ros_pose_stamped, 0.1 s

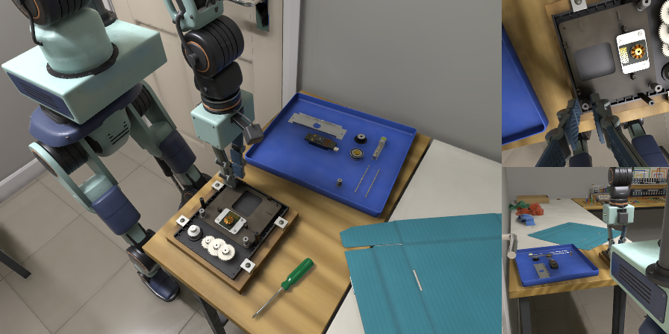R 407 -4 63, 0 0 -100, -6 -100 0, 19. Base. Camera 701 -335 585, -39 52 -75, 84 54 -6
pose: {position: {x: 0.4068, y: -0.0040, z: 0.0628}, orientation: {x: 1.000, y: -0.031, z: 0.002, w: 0.001}}
gripper: {position: 0.0187}
base: {forward: 0.0000, left: 0.0000, turn_left: 0.000}

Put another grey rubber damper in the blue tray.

gripper: {position: 0.0000}
base: {forward: 0.0000, left: -0.0001, turn_left: 0.000}
